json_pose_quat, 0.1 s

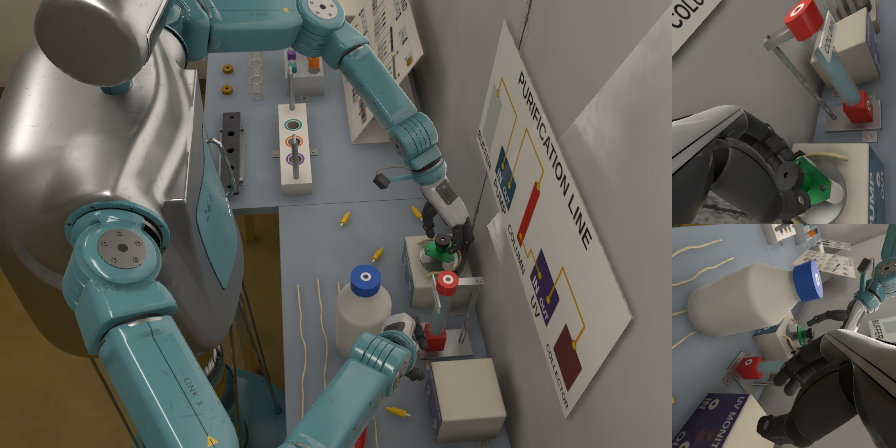R 430 -202 179, 47 -4 -88, 8 100 0, 36, tips 15 21 125, 21 72 126, 4 71 125. L 525 68 142, 0 0 -100, -70 72 0, 35, tips 15 -22 124, 21 -72 126, 4 -72 126. Base. Camera 252 -710 1146, 6 64 -77, 100 -8 1
{"right": {"position": [0.430, -0.202, 0.179], "rotation": [0.241, 0.041, 0.970, -0.010], "gripper": 0.036, "thumb": [0.015, 0.021, 0.125], "index": [0.021, 0.072, 0.126], "middle": [0.004, 0.071, 0.125]}, "left": {"position": [0.525, 0.068, 0.142], "rotation": [0.000, -0.375, 0.927, 0.003], "gripper": 0.035, "thumb": [0.015, -0.022, 0.124], "index": [0.021, -0.072, 0.126], "middle": [0.004, -0.072, 0.126]}, "base": [0.000, 0.000, 0.000]}

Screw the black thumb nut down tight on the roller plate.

{"right": {"middle": [0.004, 0.072, 0.125]}, "left": {"position": [0.525, 0.067, 0.142], "rotation": [0.000, -0.518, 0.855, 0.002], "gripper": 0.036, "thumb": [0.015, -0.021, 0.124], "index": [0.021, -0.073, 0.126]}}
